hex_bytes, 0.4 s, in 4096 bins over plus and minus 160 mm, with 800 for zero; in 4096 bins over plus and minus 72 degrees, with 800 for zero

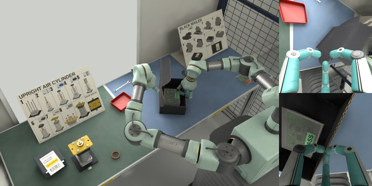R 302 1267 1117, -10 99 2, 98 10 -19, 2, tips 0 -9 133, 4 6 131, -8 7 130. L 75 1063 1003, 21 86 47, 18 -51 84, 26, tips 0 21 133, 19 -10 132, -18 -10 132. Base. Camera 1318, 1 75 67, 100 -2 0

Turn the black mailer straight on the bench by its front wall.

68B8C17EB7FC8399BBFFF800800800800800800800800800800800800800800800D11800800800800800800800800800800800800
